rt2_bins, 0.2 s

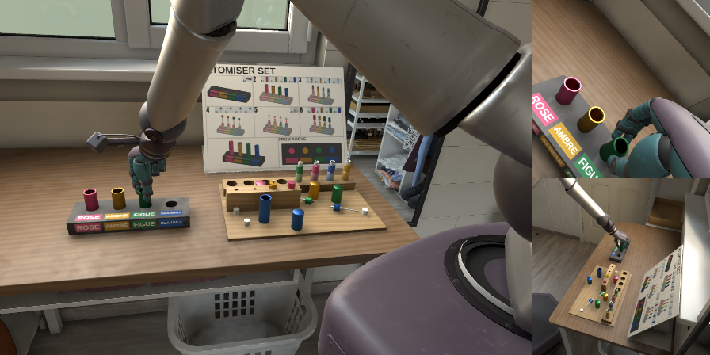R 671 217 64, 4 0 -100, 100 4 4, 18, tips 14 30 124, 23 64 125, 6 63 125, -10 43 56, -22 42 51. Camera -31 339 479, 76 -45 -47, -48 -87 7

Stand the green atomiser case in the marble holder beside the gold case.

0 128 128 128 128 128 128 192 128 125 128 128 131 128 128 131 128 128 128 128 128 128 128
